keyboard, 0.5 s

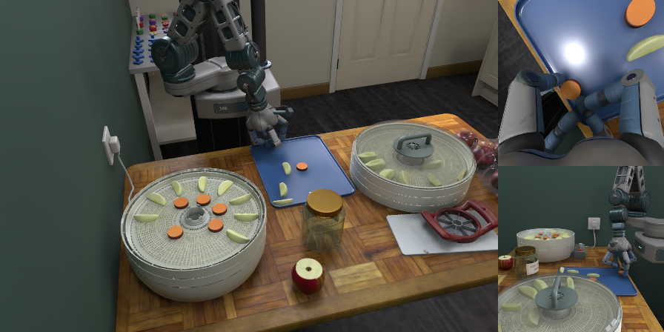R 31 747 1107, 19 98 10, -87 21 -44, 32, tips 0 -51 157, 21 0 125, 0 -1 149, -21 0 125. Base. Camera 772, -3 60 80, 100 5 0

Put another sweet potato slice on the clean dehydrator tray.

> r25 x15
